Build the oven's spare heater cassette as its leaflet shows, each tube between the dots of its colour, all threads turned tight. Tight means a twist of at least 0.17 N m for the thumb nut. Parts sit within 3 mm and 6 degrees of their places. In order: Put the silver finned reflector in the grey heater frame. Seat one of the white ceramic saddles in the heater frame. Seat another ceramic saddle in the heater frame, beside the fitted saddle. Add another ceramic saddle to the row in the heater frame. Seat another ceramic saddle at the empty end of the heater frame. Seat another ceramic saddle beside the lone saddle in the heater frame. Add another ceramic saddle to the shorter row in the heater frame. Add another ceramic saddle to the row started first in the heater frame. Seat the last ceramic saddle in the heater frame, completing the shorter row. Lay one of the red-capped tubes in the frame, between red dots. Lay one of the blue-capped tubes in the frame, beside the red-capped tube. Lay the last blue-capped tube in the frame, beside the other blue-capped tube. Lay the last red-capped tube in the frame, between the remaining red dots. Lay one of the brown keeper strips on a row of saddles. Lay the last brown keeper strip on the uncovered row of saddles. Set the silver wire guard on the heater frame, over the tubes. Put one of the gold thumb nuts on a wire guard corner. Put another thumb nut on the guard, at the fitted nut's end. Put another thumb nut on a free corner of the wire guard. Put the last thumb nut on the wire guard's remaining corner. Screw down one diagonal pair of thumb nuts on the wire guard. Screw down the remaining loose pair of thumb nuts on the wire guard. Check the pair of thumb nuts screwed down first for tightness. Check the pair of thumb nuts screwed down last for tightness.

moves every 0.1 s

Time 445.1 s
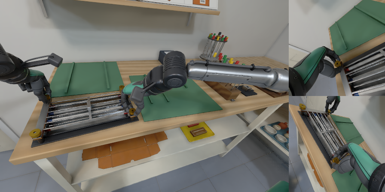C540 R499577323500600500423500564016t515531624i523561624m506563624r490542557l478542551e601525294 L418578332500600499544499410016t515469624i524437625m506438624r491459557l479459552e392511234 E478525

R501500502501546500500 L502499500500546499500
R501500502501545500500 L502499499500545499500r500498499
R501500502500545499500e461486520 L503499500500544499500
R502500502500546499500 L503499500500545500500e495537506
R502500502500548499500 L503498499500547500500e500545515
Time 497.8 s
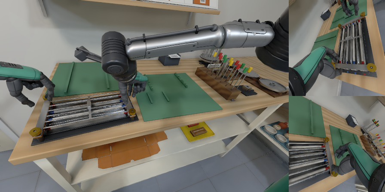C540 R494571336500600499533501594031t515523625i524570625m506570625r490540565l479538558e568506303 L424571320500600500439500421031t515476624i523430625m506430625r490460565l478461558e383527222 E478525

R480500547501497500500t500499500i500501500m500501500r500500501e479504505 L518499452500498500500t500502500i501499500l501500501
R481499546501496501500t500501500i500499500m501500500e477505505 L518499452500497500500
R483500539501497501500t500499500i500501500m500501500l500501501 L515500460m500499500
R488500528501498501500 L510500472499499499500
R493500516 L506500484
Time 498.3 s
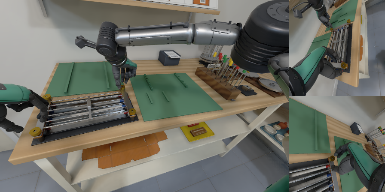C540 R486571356500600499529501596032t515523625i524570625m507571625r490540566l478539559e558508306 L431571300499600501442500419034t515478624i524429625m506429625r490460566l479461559e379528205 E478525

R496499508501499500500 L503500492
R498499503
L500499499
R500500500
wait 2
R501500500 L501500500
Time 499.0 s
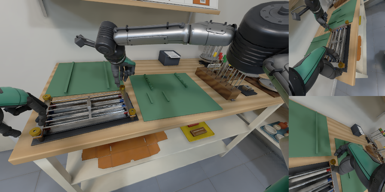C540 R484571359500600500528500596034t515522625i524571625m506571625r490540566l478539560e557509306 L432571297500600500442500419034t515478624i524429625m506429625r490460566l479461559e379528204 E478525

R502501501 L502501502
R504503502 L504503504
R503506502 L503505503
R502509501 L501508501
R500511500 L500512500e500500500
